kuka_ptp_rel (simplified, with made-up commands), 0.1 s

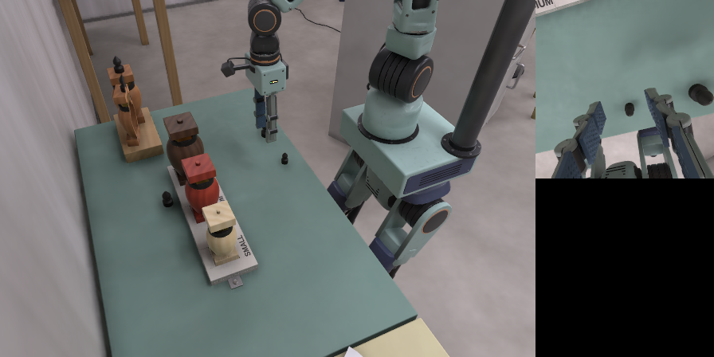R joints -21 -1 -42 135 0 46 -21, 315 -107 1037, 0 1 -100, 0 -100 -1, 51. Torso joints 400. Base. Camera 633 652 1673, -28 -65 -70, -92 40 0

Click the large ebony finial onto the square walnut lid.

PTP_REL {A1 2.61, A2 1.41, A3 -2.16, A4 0.04, A5 1.44, A6 -0.99, A7 -5.80}
